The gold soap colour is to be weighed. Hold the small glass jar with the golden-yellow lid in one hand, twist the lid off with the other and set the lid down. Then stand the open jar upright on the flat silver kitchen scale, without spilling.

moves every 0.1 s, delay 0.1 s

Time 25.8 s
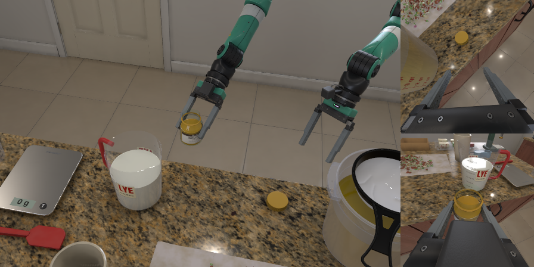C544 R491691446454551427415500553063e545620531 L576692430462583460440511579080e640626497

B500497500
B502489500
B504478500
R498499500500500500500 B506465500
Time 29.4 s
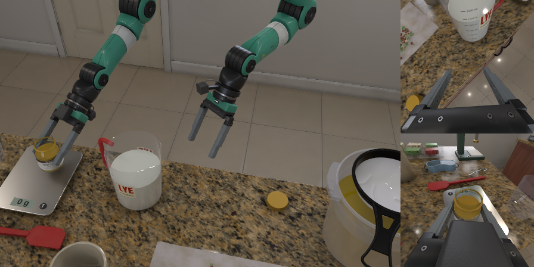C544 R397693420455551427415500553063e453630510 L500692433462583459439511579080e564626501

R488514482
R493513490
R497510496
R499506498500500500517
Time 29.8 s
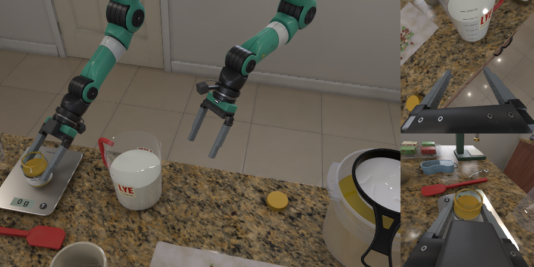C544 R392697412455551427415500553063e447631500 L500692433462583459439511579080e564626501

hold
hold
R500501501
hold
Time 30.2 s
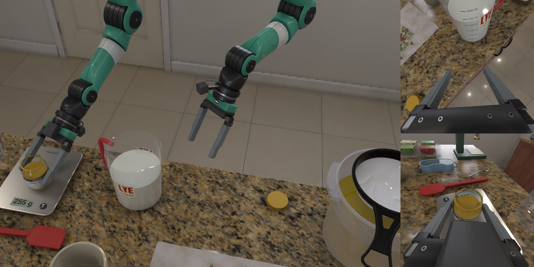C544 R392699412455551427415500553080e446631499 L500692433462583459439511579080e564626501

hold
R502499504
R507496511
R514493523501500499500
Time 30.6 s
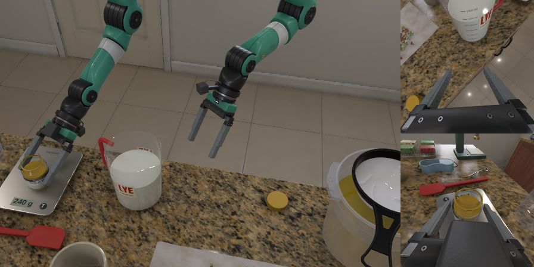C544 R392698412455551427415500553080e446631499 L500692433462583459439511579080e564626501

R523488535502500499500
R529483544505500497500
R532479548509500495500
R530478546511500493500
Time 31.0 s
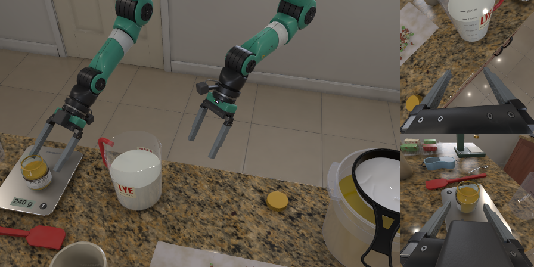C544 R400694425456555429415500553080e457629516 L500692433462583460440511579080e564626501

R525480540511500493500
R519484530509500494500
R513489520507500495500
R507494511
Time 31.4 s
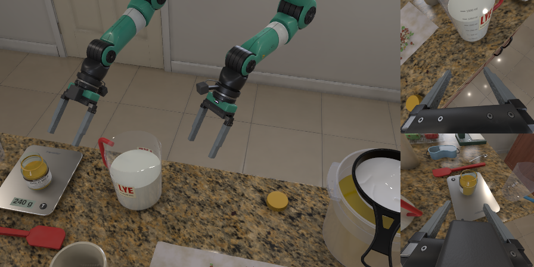C544 R408688438460566436415500553080e463625525 L500692433462583460439511579080e564626501

hold
hold
hold
hold
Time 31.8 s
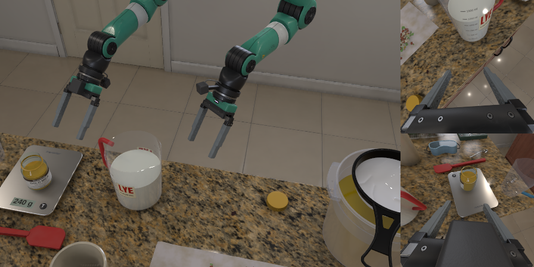C544 R409686440462569439415500553080e464624527 L500692433462583459439511579080e564626501

hold
hold
hold
hold
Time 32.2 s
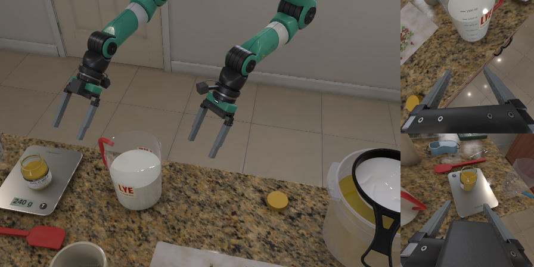C544 R409686440462569439415500553080e464624527 L500692433462583459439511579080e564626501

hold
hold
